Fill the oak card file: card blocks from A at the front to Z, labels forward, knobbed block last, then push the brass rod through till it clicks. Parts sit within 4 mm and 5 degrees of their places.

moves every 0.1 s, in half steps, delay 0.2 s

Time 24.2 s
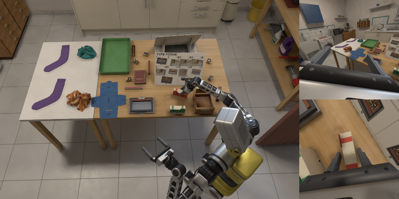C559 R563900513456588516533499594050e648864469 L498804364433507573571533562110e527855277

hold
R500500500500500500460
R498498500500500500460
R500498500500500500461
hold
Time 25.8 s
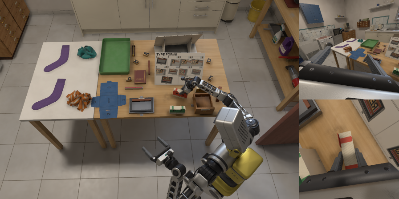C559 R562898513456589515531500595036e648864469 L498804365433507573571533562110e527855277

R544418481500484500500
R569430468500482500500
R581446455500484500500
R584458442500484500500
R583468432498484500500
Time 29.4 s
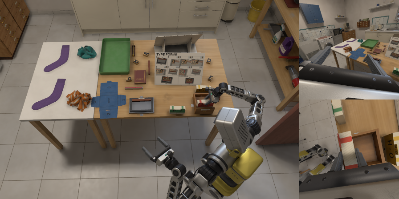C559 R607885479459591499498500600036e697857464 L498804364433507574571533562110e527855278

R505526493
R504520496
R502512498
hold
R500502498
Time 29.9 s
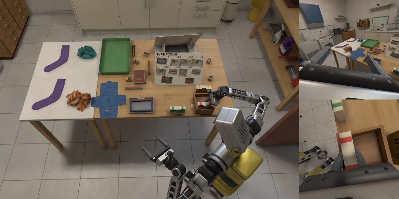C559 R608892477454589499498500600036e703855461 L498805364433507573571533562110e527855277

hold
hold
R500502498498500500510
R500500500498500500505
R500500500
hold
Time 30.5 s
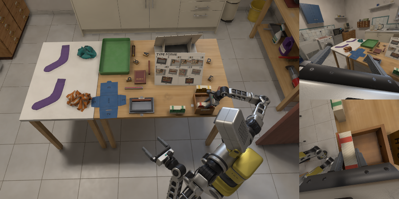C559 R608893477454589499498500600040e703855461 L498804364433507573571533562110e527855277

R500498500
R500484500
R500464502
R501446506
R502436516
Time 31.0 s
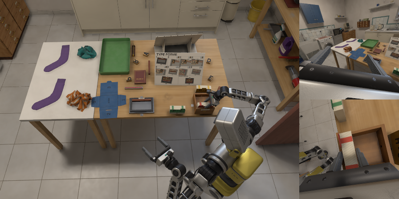C559 R608893477454589499498501600041e703855461 L498804364433507573571533562110e527855277

R508444551
R512462589500502500511
R514486609500504498500
R515504611500504498513
R514522609500504498500
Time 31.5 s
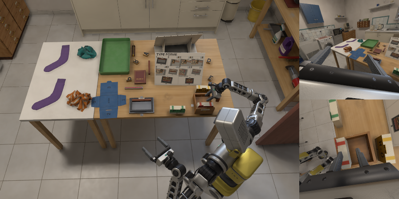C559 R610878488454589499499500600051e699854464 L498804364433507573571533562110e527855277

R514534603502506500511
R512540589
R510538573502504498511
R508534557
R507526543
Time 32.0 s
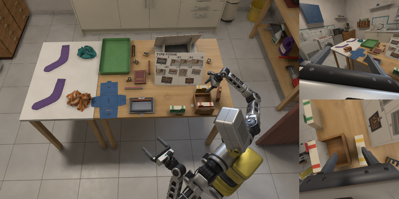C559 R613883513454589500502501600075e689857468 L498804364433507574571533562110e527855277

R505516524
hold
hold
hold
R498518500500502500480
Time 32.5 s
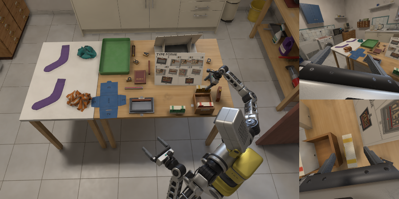C559 R615889524455589501503501600086e683858469 L498804364433507574571533562110e527855277

R496536500502504500468
R492546499
R492542499500502500496
R494534501
R496524500
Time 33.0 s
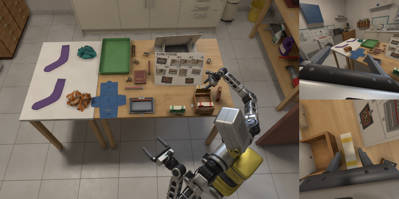C559 R614895524455589503505500600054e684860469 L498804364433507574571533562110e527855277

R496512500
hold
hold
R500500500500500500460
R500500500500500500460
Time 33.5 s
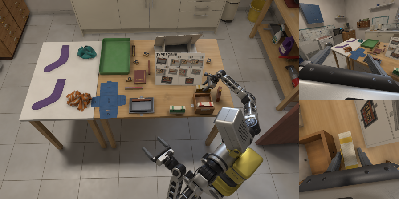C559 R612901524455589502506500600050e683862468 L498804364433507573571533562110e527855277

R500500500500500500460
R500500500500500500490
R500500500500500500490
R500500500500500500490
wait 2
R500476500
R500452500
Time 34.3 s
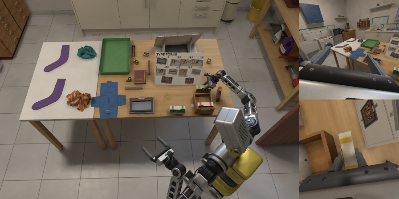C559 R612901524455589502506500600036e683862468 L498804364433507573571533562110e527855277

R500420496502498502500
R498404486
R496394468
R492398449500498500500
R490408431500496500500
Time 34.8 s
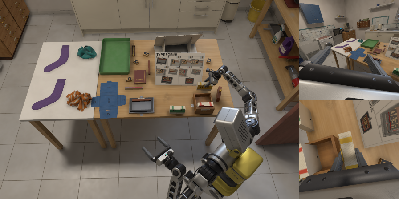C559 R612884522455589503505500600036e683857470 L498804364433507573571533562110e527855277

R486424415498494500500
R485454401498494500500e517498494
R485486399498492500500
R489526421
R494554450
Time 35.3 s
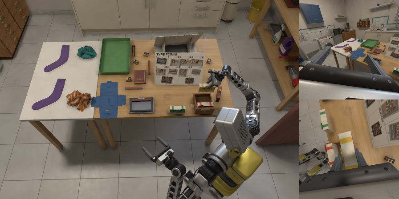C559 R609865501455589501501499600036e687852470 L498805364433507573571533562110e527855277

R497560474
R499548488500498500500
R499536494
R502526496
R502514498
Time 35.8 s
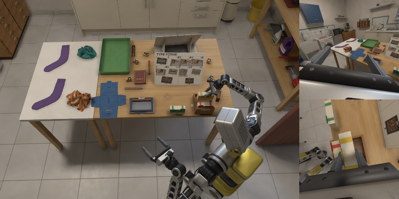C559 R608877491455589499498500600036e694855466 L498804364433507574571533562110e527855277

R500504498
hold
hold
R498502500500500496500
R496506498499500490500
R494510499499500488500
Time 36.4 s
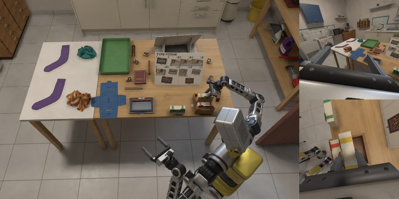C559 R608880491455589499498500600036e695856465 L498804364433507573571533562110e527855277

R496510500501500490500
R494512501
R492512501500500500500
R496514498499500506500
R502514500501500510500
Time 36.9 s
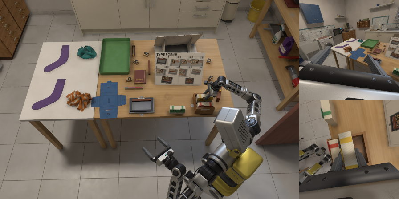C559 R607883491463593499498500600036e690858467 L498804364433507573571533562110e527855277

R504522500501500512500
R506530499499500510500
R506532499499500508500
R504526500
R502518500
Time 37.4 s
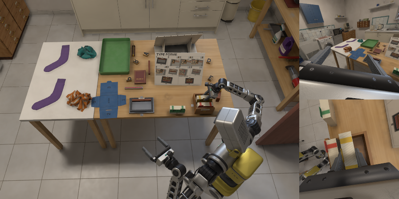C559 R607888490456590499498500600036e696858464 L498804364433507574571533562110e527855277

R500512500
R500506500
hold
R502500500500500498500
hold
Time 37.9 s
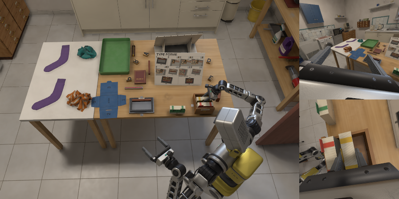C559 R608893491454589499498500600036e698859463 L498804364433507573571533562110e527855277

hold
R500502500500500498510
R500502500500500498505
hold
hold
R500496500
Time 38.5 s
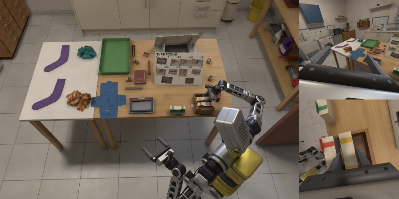C559 R608893491455589499498500600042e697859463 L498804364433507573571533562110e527855277

R500480500
R498462498
R487446495
R469444491
R435470481500502500500
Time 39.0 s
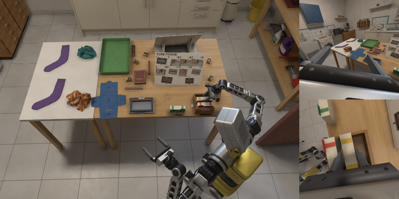C559 R608889491455589499498500600041e697858464 L498804364433507573571533562110e527855277

R404500471500502500511
R388516466
R388518466500502500512
R390518466
R390518466500502500511
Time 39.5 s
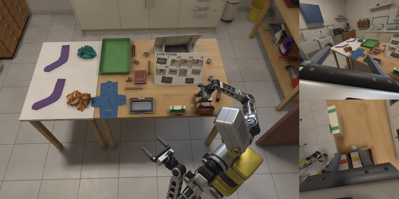C559 R589884485455589499499500600052e678863469 L498805364432507573571533562110e527855277

R400516471
R417514475500502500511
R437510481
R452508485
R473504493
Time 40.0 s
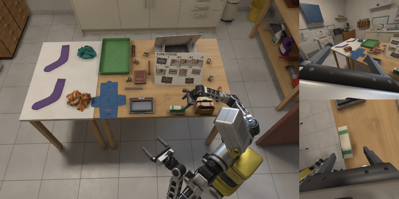C559 R564888477456590500500501600086e652867469 L498805364432507573571533562110e527855277

hold
R500500500
hold
R500504500500500500480
R498518500
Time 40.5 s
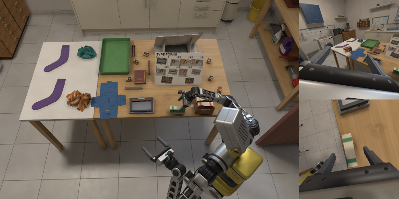C559 R555889474456590500501501600086e646867468 L498804364433507573571533562110e527855277

R496534500502502500473
R492542499
R490542499500500500496
R492534499
R496524500
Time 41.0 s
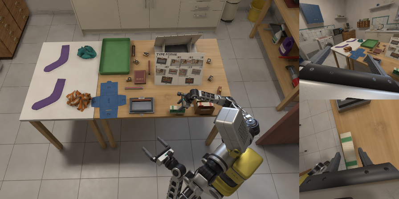C559 R554895474456590501502500600055e647869467 L498804364433507574571533562110e527855277

R498512500
hold
hold
R500500500500500500460
R500500500500500500460
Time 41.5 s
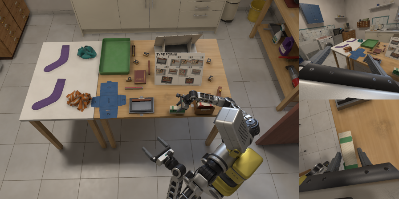C559 R553901474456590501502500600051e646871465 L498804364433507573571533562110e527855277

R500500500500500500460
R500500500500500500490
R500500500500500500490
R500500500500500500490
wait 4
R500478500e496498500
R502452500
R506422503
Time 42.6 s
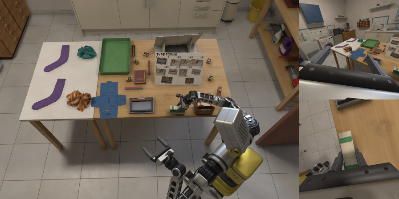C559 R553901474456590501502500600036e646871466 L498804364433507573571533562110e527855277

R517406508
R541406522
R562414533
R579426541500498502500
R588438544
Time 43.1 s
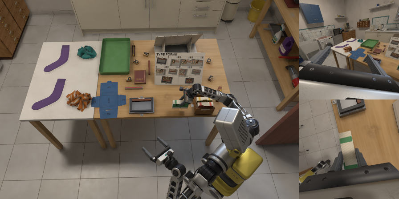C559 R559880477456590501502500600036e646863469 L498805364433507574571533562110e527855277

R594450548500498500500
R596458550
R598466551500498500500e568488500
R600476551500496500500e570490496
R600496551
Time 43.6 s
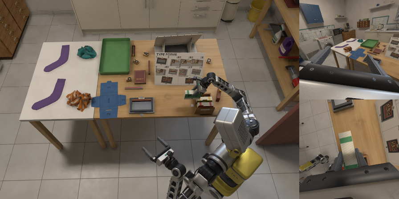C559 R581866488456590500500500600036e664856473 L498804364433507574571533562110e527855277

R596516550
R574540534
R546554519
R523554503
R508546497
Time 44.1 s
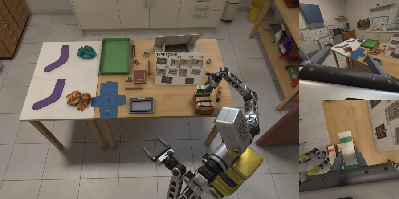C559 R606869501455590499498500600036e684855470 L498804364433507574571533562110e527855277

R502536496
R500526496
R500512498
hold
hold
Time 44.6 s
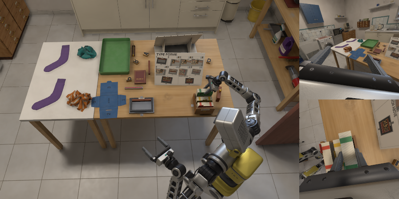C559 R608879501456590499498500600036e690858467 L498804364433507574571533562110e527855277

R500498498500498500500
hold
hold
R500502500499500494500
R500506500501502488500
R498510500501502488500
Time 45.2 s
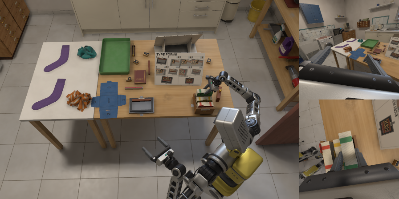C559 R608880501456590499498500600036e690858467 L498804364433507573571533562110e527855277

R496512500501500490500
R494514501
R492512499500500500500
R496514500499500506500
R502514500499500510500
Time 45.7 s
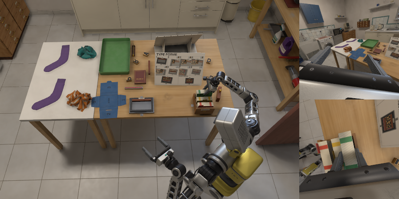C559 R607883501464593500498500600036e685859469 L498804364433507573571533562110e527855277

R506516497499500512500
R507516493501500510500
R506510485501500506500
R505504477
R503500475
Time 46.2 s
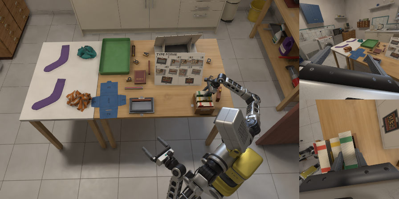C559 R608887501458591499498500600036e691860466 L498804364433507574571533562110e527855277

R502498478
R500498486
hold
R502498514
R501498528
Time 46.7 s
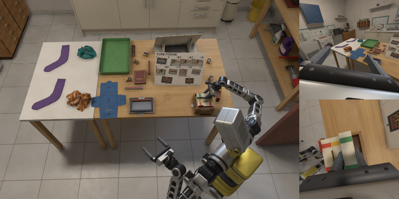C559 R608888495456590500498500600036e694859465 L498804364433507573571533562110e527855277

R501504526
R501510512
R500518502
R500522500
R500520500
